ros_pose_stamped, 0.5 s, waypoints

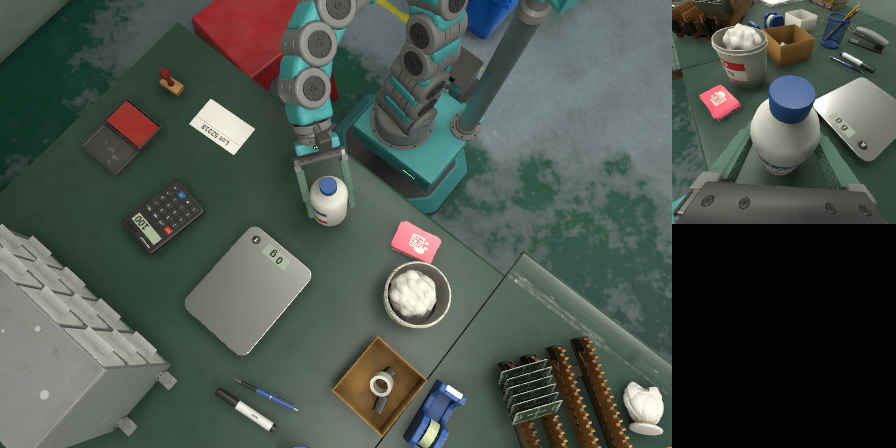R 456 80 89, 46 65 -61, 81 -58 0, 70. Camera 662 265 1060, -19 -15 -97, -64 77 0
pose: {position: {x: 0.4555, y: 0.0802, z: 0.0890}, orientation: {x: -0.799, y: -0.410, z: -0.391, w: 0.203}}
gripper: {position: 0.0703}

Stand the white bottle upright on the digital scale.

pose: {position: {x: 0.5460, y: 0.0714, z: 0.1271}, orientation: {x: -0.838, y: -0.323, z: -0.411, w: 0.158}}
gripper: {position: 0.0603}
